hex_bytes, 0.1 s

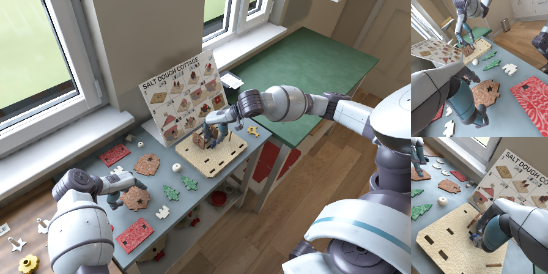R 90 848 735, -1 100 -5, -89 2 46, 21, tips 22 37 153, 30 79 155, 5 78 154. L -227 894 473, 8 99 8, -68 11 -73, 46, tips 24 -21 138, 31 -121 156, 9 -54 93. Base. Camera 926, 5 75 66, 100 -6 0

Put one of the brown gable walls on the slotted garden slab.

800800800800800800D248008008008008008008008008008008008008008008009648008008008087D87EF800800800800800800
